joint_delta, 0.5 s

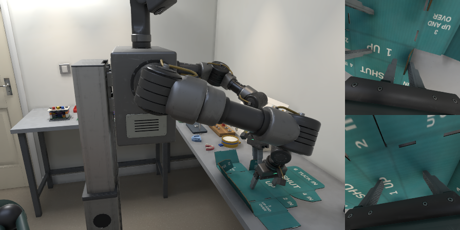R joints 73 13 -104 71 -51 1 55, 555 -39 17, -1 35 -94, -100 -4 0, 96. L joints 84 11 -115 70 -52 7 -25, 593 85 60, 1 -20 -98, -3 98 -20, 28. Torso joints 812. Base. Camera 0 -820 624, 18 93 -32, 98 -19 0

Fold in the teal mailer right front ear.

R577563515733410403658451 L521533554620449451735512 B500500500
